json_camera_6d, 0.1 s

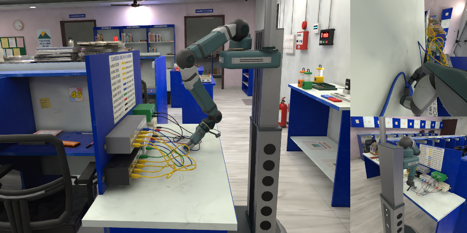R 58 176 1529, -61 67 42, -37 23 -90, 4, tips 18 33 106, 19 59 108, 6 44 67. Base. Camera 546, -3 -97 -24
{"arm": {"position": [0.058, 0.176, 1.529], "rotation": [0.704, 0.702, -0.112, -0.371, 0.229, -0.900], "gripper": 0.004, "thumb": [0.018, 0.033, 0.106], "index": [0.019, 0.059, 0.108], "middle": [0.006, 0.044, 0.067]}, "base": [0.000, 0.000, 0.000]}

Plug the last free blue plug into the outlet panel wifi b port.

{"arm": {"position": [0.057, 0.176, 1.529], "rotation": [0.636, 0.772, -0.001, -0.290, 0.238, -0.927], "gripper": 0.001, "thumb": [0.019, 0.035, 0.105], "index": [0.019, 0.054, 0.106], "middle": [0.006, 0.044, 0.066]}, "base": [0.000, 0.000, 0.000]}
